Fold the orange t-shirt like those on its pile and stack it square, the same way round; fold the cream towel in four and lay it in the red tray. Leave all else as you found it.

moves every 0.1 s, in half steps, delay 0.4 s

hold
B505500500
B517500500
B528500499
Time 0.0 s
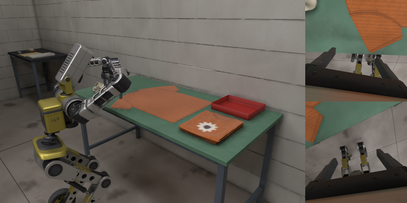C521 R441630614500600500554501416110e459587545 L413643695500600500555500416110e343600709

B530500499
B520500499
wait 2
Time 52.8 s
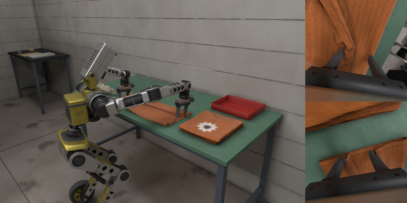C521 R547671614487598488428482433069e501615572 L440670690486598487428481433070e386611735

R481494481497500503500 L477494474497500503500e497490497
R485490486 L483490480
R488480489e496484487 L487480485
R491470490e494480489 L488472489498500501500
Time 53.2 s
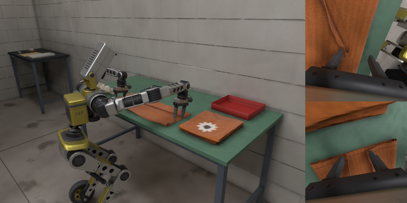C521 R542670610483597484429477434069e501614567 L433669682484598485429478433070e385611735

R494458494502500499500e493478490 L491464492
R497456497 L494460495
R497470499 L497474499
hold
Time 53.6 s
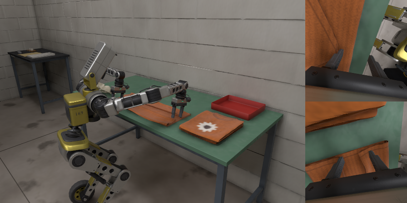C521 R539668606482597483429475434069e500611563 L429667677483597484429477434070e385609734

L502500499
R500500500
L500500500
R500494500e499492498 L500494500e500492500
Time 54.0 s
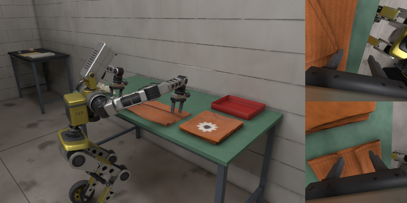C521 R538660605482597483429476434069e499608561 L428660676483597483429476434070e383606733

R500482500e499480498 L500482500e500480500
R500468500e499468498 L500468500e500466500
R500456500e500458500 L500458500e500458500
R500448500e498452501 L500448500e499452498
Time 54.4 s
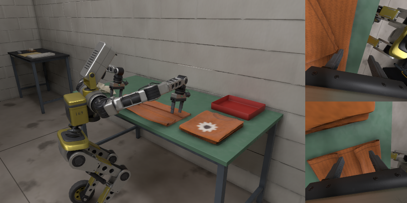C521 R538660605482597483429475434069e499608561 L428660676483597483429476434070e384606733

R500446500e498452501 L500446500e499454498
R500452500e500456500 L500452500e500456500
R500454500e500456500 L500454500e500456500
R500458500e500456500 L500456500e500456500
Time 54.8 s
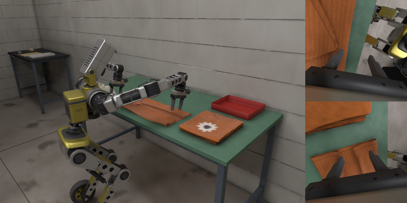C521 R538653605482597483429475434069e499601561 L428653676483597483429476434070e383600733

R500458500e499456498 L500458500e500458500
R501458502e500456500 L500458500e500456500
R500456500e499456498 L500456500e500456500
R500456500e499456498 L500456500e500456500
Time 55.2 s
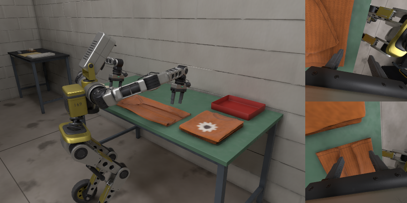C521 R538642605482597483429475434069e499591561 L428642676482597483429476434070e383590733

R500456500e499456498 L500456500e500456500
R500458500e499456498 L500456500e500456500
R500464500e499458498 L500464500e500458500
R500474500e501466497 L500476500e501466502
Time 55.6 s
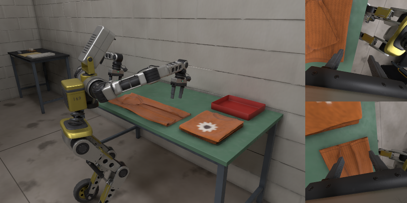C521 R538633605482597483429476434069e499582561 L428633676483597483429476434070e383580733

R500488500 L500488500
hold
hold
hold
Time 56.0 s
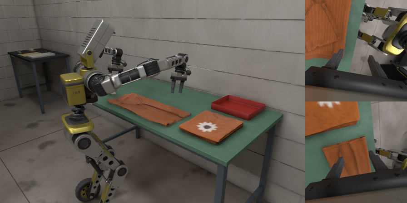C521 R538624605482597483429476434069e499572561 L428624676483597483429476434070e383571733

hold
hold
B500500497
R500498500 B500500491
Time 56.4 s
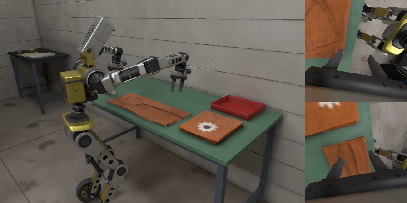C521 R538622605482597483429475434069e499570561 L428622676482597483429476434070e384569733

B500500483
B500500474
B500500466
R499500498 B500500460
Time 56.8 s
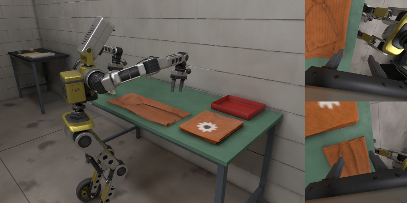C521 R537622605482597483429475434069e499570561 L428622676482597483429476434070e384569733

B500500453
R499500498 B500500446
B500500440
B500500435
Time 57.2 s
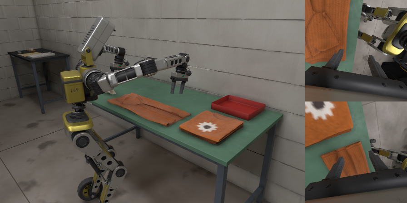C521 R537622592481597485424475440069e495570553 L434622673481597485423476441070e393569733

B500500430
R499500498 L502500499 B500500426
B500500423
B500500420
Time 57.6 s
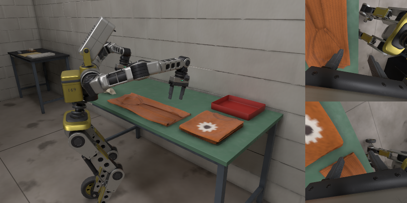C521 R531622568478597489415476454069e485570537 L444622665479597488415476454070e412569732

B500500417
B500500416
B500500416
B500500417
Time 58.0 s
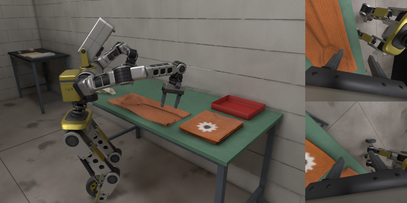C521 R519622537476597494407476474069e466570518 L455622651477597493406476474070e439569724

B500500417
B500500419
B500500422
B500500425
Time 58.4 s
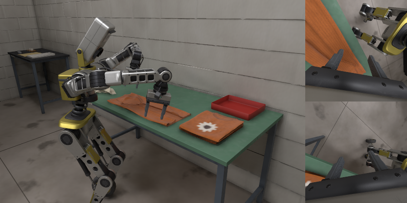C521 R496622507476597500403476498069e441570502 L463622634476597499403476499070e465569708

B500500429
B500500434
B500500439
B500500445
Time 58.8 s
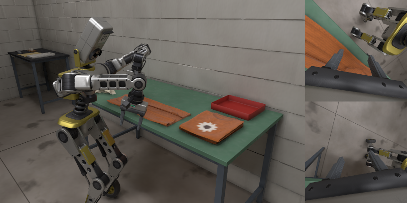C521 R469622485476597506405476521069e414570493 L467622616476597505405476522070e487569687

B500500451
R503500501 B500500458
L501500502 B500500465
B500500473
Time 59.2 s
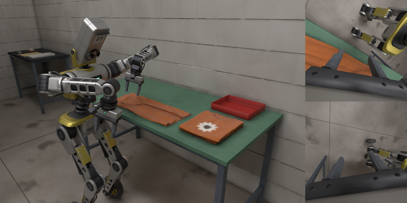C521 R443622472478597510411476539069e390570491 L467622601478597510411476540070e501569666

B500500481
B500500489
R502498499 L501500502 B501500495
B507500499
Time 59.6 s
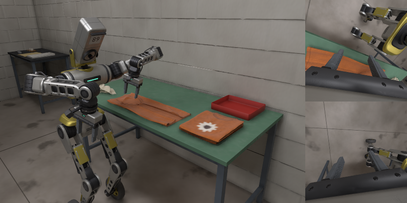C521 R427622467479597513417476550069e375570492 L465622592479597512417476550070e507569651

R503500501 L500500500 B517500501
B528500501
R503504497500500500500 B538500500
B547500499
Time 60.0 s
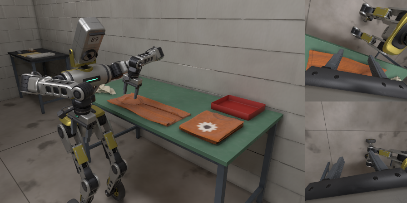C521 R423622466480597513418476552069e370570492 L465622590480597513418476552070e509569647

B554500500
B560500500
B564500500
B567500500
